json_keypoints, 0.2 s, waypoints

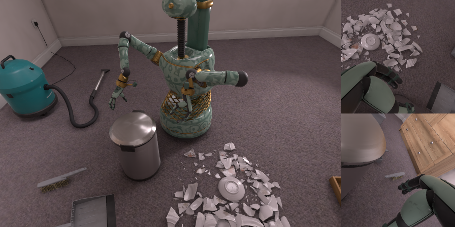R 418 -181 362, 0 0 -100, 100 0 0, 81, tips 13 -10 103, 18 89 104, 3 90 105. L 375 248 496, 81 -31 -50, 22 -63 75, 40, tips 13 -13 104, 18 -65 105, 3 -66 106. Camera 825 677 1089, -52 -53 -68, -69 72 -3
{"right": {"points": [418.4, -180.8, 482.4, 367.9, -181.1, 362.5, 468.5, -181.1, 362.3], "thumb": [12.6, -10.3, 103.3], "index": [17.8, 89.0, 104.3], "middle": [3.4, 89.6, 105.3]}, "left": {"points": [277.5, 285.1, 555.6, 381.4, 229.4, 518.2, 368.1, 266.9, 473.4], "thumb": [13.0, -13.1, 104.4], "index": [17.9, -65.4, 105.3], "middle": [3.2, -65.8, 105.5]}}

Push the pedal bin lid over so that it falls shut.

{"done": true}
